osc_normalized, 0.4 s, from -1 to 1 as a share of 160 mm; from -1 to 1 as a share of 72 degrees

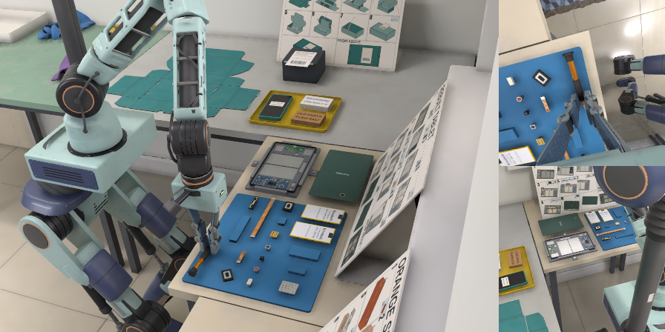R 406 -163 807, -1 3 -100, -100 -2 1, 12. Base. Camera 889 -959 1642, -35 75 -57, 93 37 -8

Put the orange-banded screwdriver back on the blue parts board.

[0.004, -0.004, -0.002, 0.013, -0.004, 0.000, 0.68, 0.000, 0.000, 0.000]
